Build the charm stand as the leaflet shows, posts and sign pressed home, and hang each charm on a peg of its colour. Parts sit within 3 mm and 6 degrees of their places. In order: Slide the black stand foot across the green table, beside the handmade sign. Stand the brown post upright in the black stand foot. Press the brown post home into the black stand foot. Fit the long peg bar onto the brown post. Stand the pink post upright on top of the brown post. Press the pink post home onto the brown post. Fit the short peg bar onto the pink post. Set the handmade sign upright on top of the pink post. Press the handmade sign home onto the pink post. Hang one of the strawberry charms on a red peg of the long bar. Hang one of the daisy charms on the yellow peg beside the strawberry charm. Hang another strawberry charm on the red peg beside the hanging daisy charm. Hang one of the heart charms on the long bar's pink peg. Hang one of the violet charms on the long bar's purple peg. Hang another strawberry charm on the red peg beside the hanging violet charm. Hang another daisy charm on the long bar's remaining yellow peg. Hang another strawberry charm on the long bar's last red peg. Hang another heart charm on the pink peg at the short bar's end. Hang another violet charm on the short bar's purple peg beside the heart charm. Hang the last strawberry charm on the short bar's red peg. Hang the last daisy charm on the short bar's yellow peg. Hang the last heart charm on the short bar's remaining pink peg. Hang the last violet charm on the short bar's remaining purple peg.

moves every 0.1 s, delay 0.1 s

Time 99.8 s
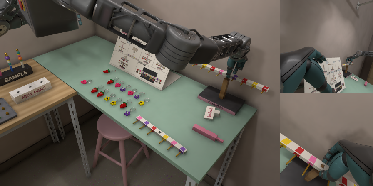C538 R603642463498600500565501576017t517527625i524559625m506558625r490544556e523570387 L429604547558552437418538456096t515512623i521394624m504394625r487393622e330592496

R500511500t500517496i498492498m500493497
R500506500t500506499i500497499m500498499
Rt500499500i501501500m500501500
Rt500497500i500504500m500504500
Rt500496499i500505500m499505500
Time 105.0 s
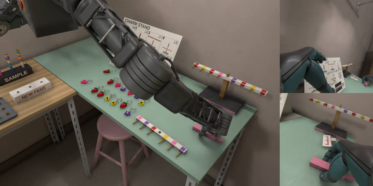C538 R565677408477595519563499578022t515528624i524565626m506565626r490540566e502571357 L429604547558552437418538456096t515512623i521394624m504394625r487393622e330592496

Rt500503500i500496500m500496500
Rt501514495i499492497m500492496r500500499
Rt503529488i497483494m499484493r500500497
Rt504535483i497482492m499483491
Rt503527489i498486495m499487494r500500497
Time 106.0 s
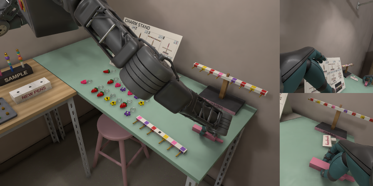C538 R565677408477595519563499578017t515531624i524562626m506562625r490540559e502571357 L429604547558552437418538456096t515512623i521394624m504394625r487393622e330592496

R500494500t502516495i499491497
R501483500t501516495m499492497r500501498
R508473499497499500500i498491497r500501499
R520469499493497498500t502518494r500501499
R531467502490495497500t502522492i498489496m500490495r500501499
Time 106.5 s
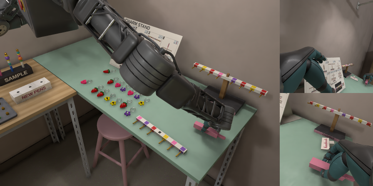C538 R568668407478596515561502579017t515530624i524562625m506562625r490542556e503564355 L429604547558552437418538456096t515512623i521394624m504394625r487393622e330592496

R538465504487494495500t502519493i499490496m500491496
R540462507485494493500t502520493r500501500
R539460511485494491500t502521493m499490496
R535459515486494489500t503523491i498489496
R531460519486494488500i498488496m499489495
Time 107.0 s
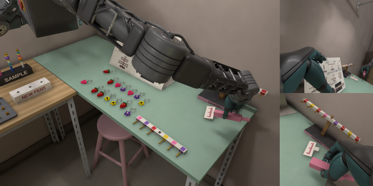C538 R588649411490599490554514583016t515530624i524562625m506562625r490543556e510559359 L429604547558552437418538456096t515512623i521394624m504394625r487393622e330592496

R526461522486495486500
R522463525487496485500t503523491
R518466526488496484500t503524491
R515470527489497484500
R511474529490497483500
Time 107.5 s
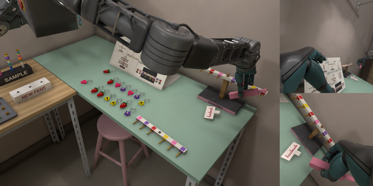C538 R600631422517594469553518583016t516531624i524562625m506562625r490543556e514557362 L429604547558552437418538456096t515512623i521394624m504394625r487393622e330592496

R508478530490498483500t502523492
R506482530490499483500
R504485530490499482500e508506513
R502489530491500482500
R500492531491500482500
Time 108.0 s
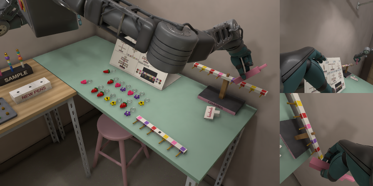C538 R603622437544578455556515581016t515531624i524562625m506562625r490543556e517560368 L429604547558552437418538456096t515512623i521394624m504394625r487393622e330592496

R498497532491501482500
R496500532491501482500t502522492
R495504531492502482500
R493507531492502482500
R492510530492502482500t503523492
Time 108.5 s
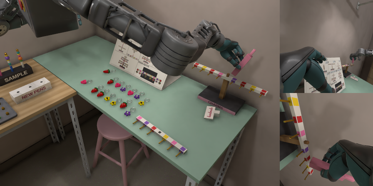C538 R602621453563554444562509578016t515530624i524562625m506562625r490543556e520570380 L429604547558552437418538456096t515512623i521394624m504394625r487393622e330592496

R492512530492503482500t502522492i498489496m500490495
R492513527493503484500
R492511523494503487500m500490496
R495507514496502491500i498488496
R498503506t502523492
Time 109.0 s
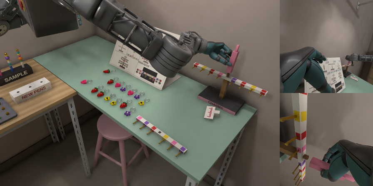C538 R598626465571531437567501575016t515531624i524562625m507562625r490543556e520581395 L429604547558552437418538456096t515512623i521394624m504394625r487393622e330592496

hold
Rt503522492
hold
R500501500500499500500
R502504500500498500500
R503507500501498500500e501498499
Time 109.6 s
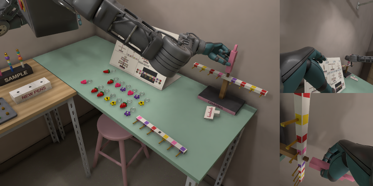C538 R598626465572530437566500575016t516531624i524562625m507562625r490543556e520581396 L429604547558552437418538456096t515512623i521394624m504394625r487393622e330592496

R502506500501498500500
R501503500
R500503500
R500505500
R500507500
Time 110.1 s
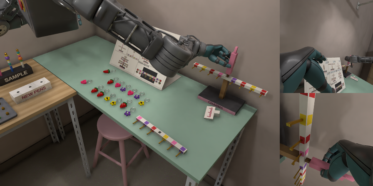C538 R599629465573531439564500577016t516531624i524562625m507562625r490543556e520581396 L429604547558552437418538456096t515512623i521394624m504394625r487393622e330592496

R500506500
R500504500
hold
hold
R500500500
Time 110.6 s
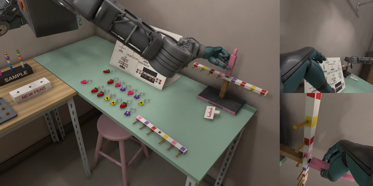C538 R599631465573531439564500577016t516531624i524562625m507562625r490543556e520582396 L429604547558552437418538456096t515512623i521394624m504394625r487393622e330592496

hold
R500502500
R500507500
R500508500t501511497i499494498m499495498
Rt501500500i500500501m500499500
Rt501498500i500502500m500502500
Rt501497500i500505500m501504500
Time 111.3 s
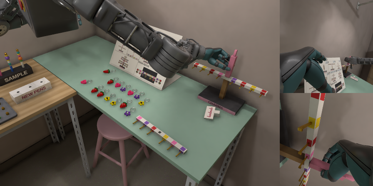C538 R599632465573531439564499577019t515529624i524563626m506563625r490543556e519583397 L429604547558552437418538456096t515512623i521394624m504394625r487393622e330592496

Rt501494500i500508500m500508500r500499502
R500501500t500494500i500507500m500507500r500498506
Rt500496500r500497507
Rr500498506
R500495500r500499504
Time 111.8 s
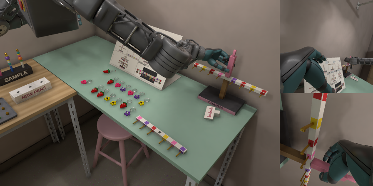C538 R599633465573531439564500577034t515522624i524571625m507571625r490540562e519583397 L429604547558552437418538456096t515512623i521394624m504394625r487393622e330592496

R500487500
R500479500
R500476500r500500501
R500475500500500501500
R500475500
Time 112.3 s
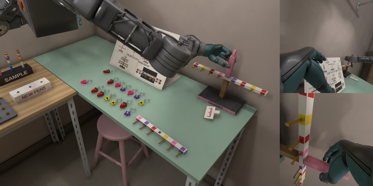C538 R599625465573531439564500577034t515522624i524571625m507571625r490540566e521580394 L429604547558552437418538456096t515512623i521394624m504394625r487393622e330592496

R500476501
R500478500e504490496
R500484500e504491497
R500492500
hold
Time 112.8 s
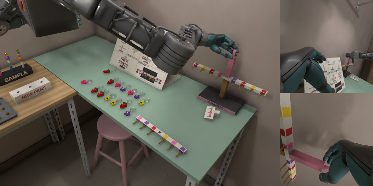C538 R599615465573531439564500577034t515522624i524571625m507571625r490540566e522576392 L429604547558552437418538456096t515512623i521394624m504394625r487393622e330592496

hold
Rt500504500i499495500m500495500
hold
Ri500495500m500495500
Rt500503500i500495500m500495500
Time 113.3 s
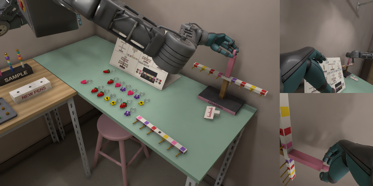C538 R599615465573531439564500577027t515525624i523567625m507567625r490540566e522576392 L429604547558552437418538456096t515512623i521394624m504394625r487393622e330592496

Ri500495500m500495500
Rt500503500i500495500m500495500
Rt500503500i500495500m500495500
Rt499503500i500495500m500495500
Rt499504500i500495500m500495500
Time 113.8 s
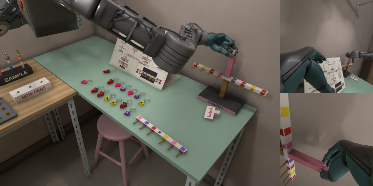C538 R599615465573531439564500577015t516529624i524559626m507559625r490540566e522576392 L429604547558552437418538456096t515512623i521394624m504394625r487393622e330592496

Rt500499500i500499500m500495500
Rm500495500
Rt500501500i500498499
Rt501518495i498489496m499494496r500500499
Rt504534487i496482493m498488492r500500497
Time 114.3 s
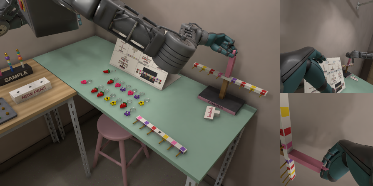C538 R599615465573531439564500577011t515529624i524558626m507552625r490540566e522576392 L429604547558552437418538456096t515512623i521394624m504394625r487393622e330592496

Rt506543477i495476488m498483488
R500499500t506541478r500500497
Ri496474488m501483489r500500497
hold
Rt505540478i495474487r500500497
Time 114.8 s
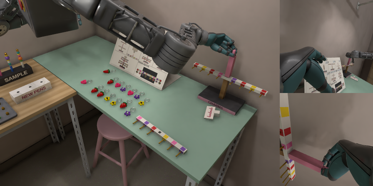C538 R599615465573532439564500577006t515533624i524558626m506551624r490540561e522576392 L429604547558552437418538456096t515512623i521394624m504394625r487393622e330592496

hold
R500501500500499500500r500501497
R499504500500498500500
R498508499500496500500
R498512499500495500500r500501499
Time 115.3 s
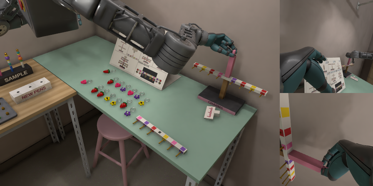C538 R599615466575531441562499578006t515533624i524557626m505551624r490541557e522576391 L429604547558552437418538456096t515512623i521394624m504394625r487393622e330592496

R497517499499494501500
R495522499499494502500
R494525498499494502500t508541477i495476488r500501499
R494526498499495502500
R494525498499496503500
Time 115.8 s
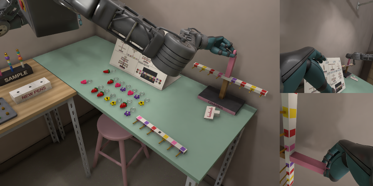C538 R600618466580530448555498584006t505533622i524557626m505551624r490543556e521576388 L429604547558552437418538456096t515512623i521394624m504394625r487393622e330592496

R494524498
R494523498499498504500
hold
hold
R495519498499501505500
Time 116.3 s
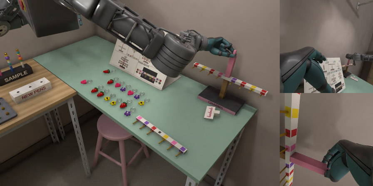C538 R600618466581529449554497584006t505532622i524556626m505551623r490543556e520576388 L429604547558552437418538456096t515512623i521394624m504394625r487393622e330592496

R496514498499504505500
R497510498499506504500
R498505498499506504500
R498502498499506503500
R498499498499506502500
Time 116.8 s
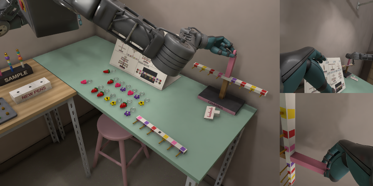C538 R599618466575531442561499579006t507533623i524557626m505551623r490543556e521577392 L429604547558552437418538456096t515512623i521394624m504394625r487393622e330592496

R499499498t513541478
hold
hold
hold
R499501498t508532487i495481492m499486492
R499502498t503512497i498493498m500495498
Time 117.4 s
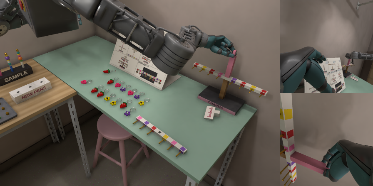C538 R599618466573532440564500577007t508533623i523557626m506552624r490543556e521578393 L429604547558552437418538456096t515512623i521394624m504394625r487393622e330592496

Rt500499500i501501500m500501500
Rt500497500i502503500m499503500
Rt501495499i501504499m500504499
R499502498t504484501i501516499m500520500r500498504
Rt507481501i501519498m499524500r500497506
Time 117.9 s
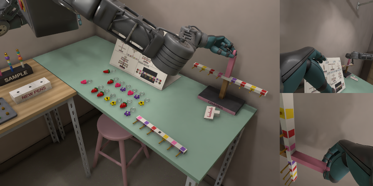C538 R599618465573531439564500577023t509525623i525566626m506560624r490542557e521578393 L429604547558552437418538456096t515512623i521394624m504394625r487393622e330592496

Rt506491501i499512499m499522500r500498506
Rt503500501i499502500m500506501r500500506
Rm501498501
R499499502m501495501r500500503
R491496508t501501500i500499500
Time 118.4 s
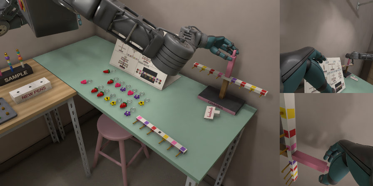C538 R599618465573531439564500577044t514517625i524576625m506576625r490540565e521578393 L429604547558552437418538456096t515512623i521394624m504394625r487393622e330592496

R482494513501500501500t501503500i500497500m500497500
R473498509505499502500t501508499m500497499r500500499e499501497
R467505499509499503500t500502500m500499500r500501500e495500485
R464513485513498505500t501509498i499496499m500495499r500500499e490498470
R464518475515498507500t500498500i500500501m500500501r500500501e486495459
